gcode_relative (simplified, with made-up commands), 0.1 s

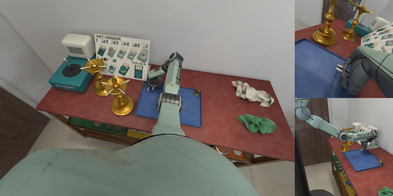R 628 271 42, -20 -6 -98, -28 96 0, 0, tips 22 44 129, 25 64 131, 8 53 82, -13 49 73. Base. Head 28 57. Camera 92 33 784, 48 26 -84, 47 -88 0

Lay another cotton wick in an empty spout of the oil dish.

G91 G1 X-0.1 Y0.0 Z1.1
